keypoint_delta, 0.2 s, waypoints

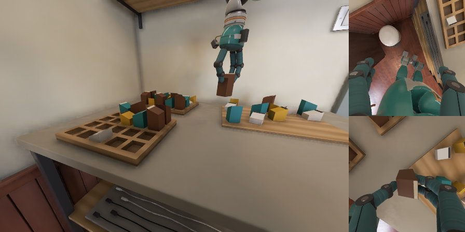R 182 14 427, 0 100 0, 85 0 53, 34, tips 0 -26 145, 12 25 147, -12 25 146. L -235 -89 15, -1 100 1, 71 0 70, 126, tips 0 75 145, 12 -74 147, -12 -74 147. Base. Head -26 20. Camera 976, 0 34 94, 100 0 0

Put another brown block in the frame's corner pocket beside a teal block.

R443499516514499505485499495t500509497i500492498m500492498 L500500500500500500500500500 B500500500
